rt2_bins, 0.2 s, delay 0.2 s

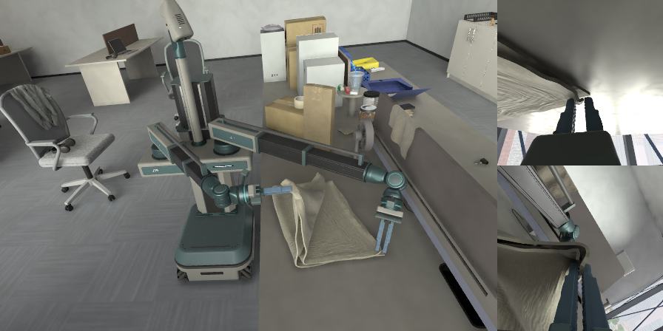R 599 467 210, -1 100 5, 61 -4 79, 5. L 714 766 25, 61 -32 -72, 39 92 -8, 11. Camera 1442 432 848, -84 -9 -53, -5 99 -10

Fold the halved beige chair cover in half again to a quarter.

0 128 128 128 128 128 128 255 128 130 128 128 129 128 213
